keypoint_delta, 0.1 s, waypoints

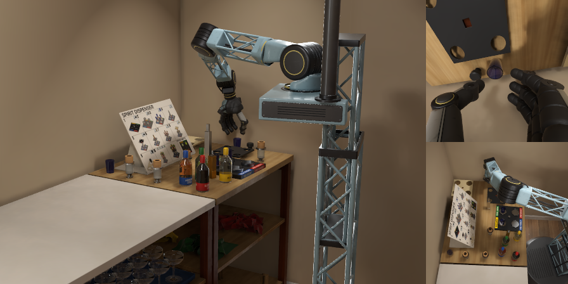R 125 723 3165, 20 96 18, -70 1 71, 52, tips 0 -38 176, 30 36 178, 0 37 178, -30 36 178. Base. Camera 827, 0 24 97, 100 -1 0

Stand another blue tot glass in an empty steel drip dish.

R501505497498500503498498504t500500500i500500500m500501500r500500500 B500500500
